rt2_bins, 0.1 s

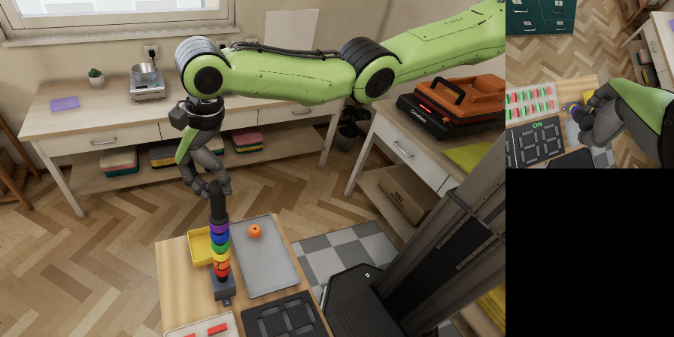R 684 -169 420, -35 45 -82, 53 -63 -57, 36, tips 16 21 124, 24 72 126, 6 73 126, -11 43 56. Base. Camera 772 172 815, -31 -65 -69, -92 38 5

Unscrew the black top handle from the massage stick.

0 128 129 128 125 125 169 199 127 127 128 128 129 128 128 129 128 128 128 128 128 128 128
